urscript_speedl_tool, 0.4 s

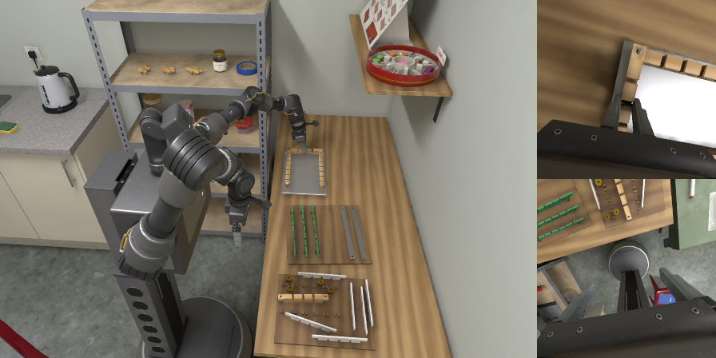R -91 936 833, 0 100 0, -12 0 -99, 110. L 176 1218 1618, 25 97 -2, -8 0 -100, 19. Base. Camera 1268, -1 66 75, 100 1 0

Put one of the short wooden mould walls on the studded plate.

speedl(in_tool([0.000, 0.000, 0.000, 0.00, 0.00, 0.00]), a=5) # right
rq_move(0) # right
speedl(in_tool([-0.007, -0.001, 0.024, 0.00, 0.00, 0.00]), a=5) # left
rq_move(255) # left
set_base([0.000, 0.000, 0.000])
